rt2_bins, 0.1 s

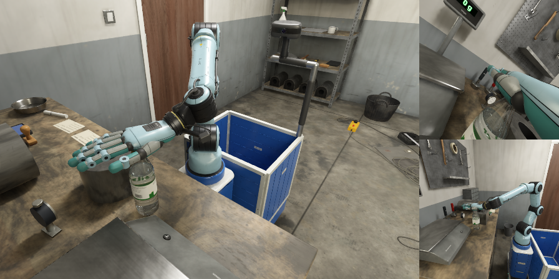R 761 177 133, 47 -14 -87, 82 -28 50, 35, tips 66 124 88, 32 171 115, 5 183 121, -21 173 116, -47 146 101. Camera 993 611 532, -67 -52 -53, -62 78 1

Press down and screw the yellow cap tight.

0 127 126 128 126 128 113 176 128 128 128 128 128 128 128 128 128 128 128 128 128 128 128
